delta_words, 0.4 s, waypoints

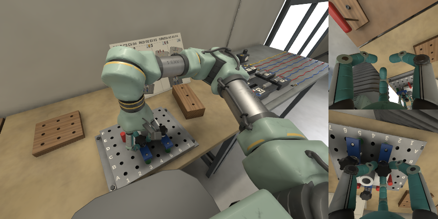R -75 362 243, 0 100 0, -98 0 -19, 31, tips 0 -23 146, 20 12 146, -21 11 146. L -512 255 53, 0 100 0, -54 0 84, 30, tips 0 23 133, 20 -12 132, -20 -12 132. Base. Head -22 43. Camera 469, 0 68 73, 100 0 0

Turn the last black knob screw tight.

R up 1 ccw 12 open 1t500498500i502501500m498501500 L right 0 tipaway 0 open 1t500500500i500500500m500500500 B500500500 E501500
